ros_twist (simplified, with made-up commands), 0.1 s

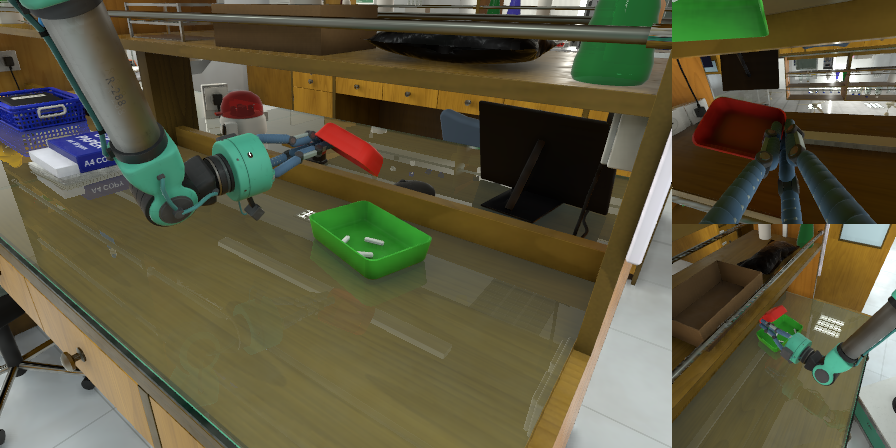R 896 -355 1094, 52 -85 9, 69 35 -63, 7. Camera 116 -293 1321, 89 -9 -45, -10 -99 0

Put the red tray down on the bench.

twist: {linear: {x: 0.000, y: 0.000, z: 0.000}, angular: {x: 0.04, y: 0.01, z: 0.00}}
gripper: {position: 0.000}
